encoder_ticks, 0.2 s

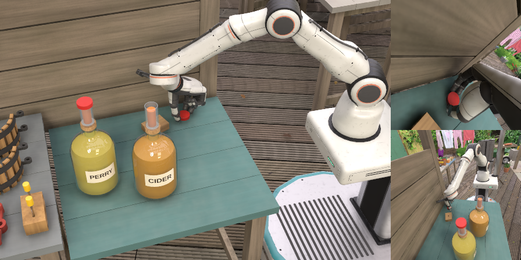R joints 18 46 81 -59 92 109, 576 -297 21, 0 0 -100, -77 -64 0, 40, tips 21 32 177, 34 93 178, 9 94 178, -14 57 94, -30 55 85. Torso joints 410. Camera 908 1170 1266, -19 -72 -66, -97 25 0
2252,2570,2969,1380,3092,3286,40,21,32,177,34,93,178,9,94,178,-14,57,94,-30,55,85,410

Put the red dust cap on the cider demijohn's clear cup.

2249,2552,2974,1367,3110,3270,24,21,35,177,34,90,178,9,93,178,-14,57,94,-30,56,85,410
